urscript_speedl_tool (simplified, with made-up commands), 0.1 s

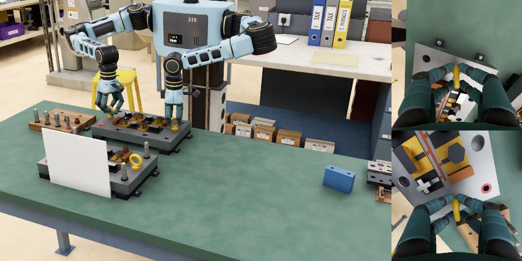R -323 633 1453, -2 100 -2, -71 -3 -70, 2, tips 19 -11 129, 19 6 127, -19 12 129, -19 -8 127. L -69 630 1353, 0 100 0, -5 0 -100, 4, tips 19 9 128, 19 -11 129, -19 -9 128, -19 11 129. Base. Camera 717, 1 44 90, 100 -1 0

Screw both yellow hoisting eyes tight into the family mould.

right: speedl(in_tool([0.000, 0.004, 0.000, 0.00, -0.01, 1.97]), a=5)
right: rq_move(255)
right: set_thumb([0.000, 0.000, 0.000])
right: set_index([0.000, 0.000, 0.000])
right: set_middle([0.000, 0.000, 0.000])
right: set_ring([0.000, 0.000, 0.000])
left: speedl(in_tool([-0.001, -0.002, -0.005, 0.01, -0.01, 1.99]), a=5)
left: rq_move(255)
left: set_thumb([0.000, 0.000, 0.000])
left: set_index([0.000, 0.000, 0.000])
left: set_middle([0.000, 0.000, 0.000])
left: set_ring([0.000, 0.000, 0.000])
set_base([0.000, 0.000, 0.00])
